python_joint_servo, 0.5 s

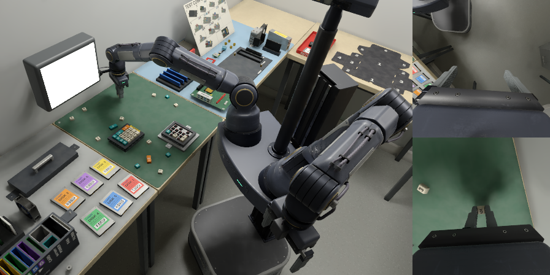R joints 26 60 -52 54 35 64 106, 451 -629 35, 0 0 -100, 18 -98 0, 17. L joints 16 -5 -3 92 -19 87 -19, 327 411 358, 0 0 -100, 0 100 0, 110. Torso joints 550. Base. Camera 708 623 1054, -37 -60 -71, -90 42 11
right.servo_j([0.447, 1.046, -0.913, 0.947, 0.610, 1.117, 1.852])
right.gripper.move(0.017)
left.servo_j([0.279, -0.090, -0.058, 1.602, -0.335, 1.513, -0.337])
left.gripper.move(0.110)
torso.move(0.550)
base.move(0.000, 0.000, 0.000)

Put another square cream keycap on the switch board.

right.servo_j([0.191, 0.771, -0.909, 1.472, 0.460, 0.889, 1.329])
right.gripper.move(0.013)
